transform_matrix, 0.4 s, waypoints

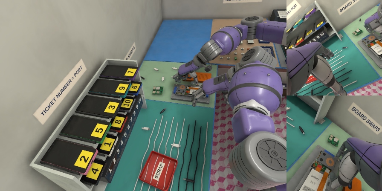R 559 -200 54, -1 1 -100, 100 -5 -1, 31, tips 16 15 108, 16 78 107, 6 44 74, -10 40 66. L 445 9 172, 0 0 -100, -100 0 0, 96, tips 15 12 123, 21 -106 124, 4 -106 125, -13 -107 122. Base. Camera 500 504 719, 28 -64 -71, -96 -25 -15
right matrix: 0.050 0.999 -0.007 0.559 0.999 -0.050 0.006 -0.200 0.005 -0.007 -1.000 0.054; gripper: 0.031; thumb: 0.016 0.015 0.108; index: 0.016 0.078 0.107; middle: 0.006 0.044 0.074; ring: -0.010 0.040 0.066
left matrix: 0.001 -1.000 0.000 0.445 -1.000 -0.001 0.000 0.009 0.000 0.000 -1.000 0.172; gripper: 0.096; thumb: 0.015 0.012 0.123; index: 0.021 -0.106 0.124; middle: 0.004 -0.106 0.125; ring: -0.013 -0.107 0.122
base: 0.000 0.000 0.000

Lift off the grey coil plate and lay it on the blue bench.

right matrix: 0.050 0.999 -0.001 0.579 0.999 -0.050 0.006 -0.184 0.006 -0.001 -1.000 0.053; middle: 0.006 0.044 0.073; ring: -0.010 0.040 0.065
